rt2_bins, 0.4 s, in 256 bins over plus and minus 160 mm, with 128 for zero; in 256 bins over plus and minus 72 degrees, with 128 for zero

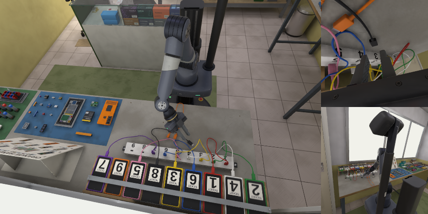R 525 22 54, 41 58 -71, -82 58 0, 24. Base. Camera 890 9 908, -52 -14 -84, -14 99 -8

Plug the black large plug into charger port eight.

0 137 143 102 128 128 126 200 128 128 128
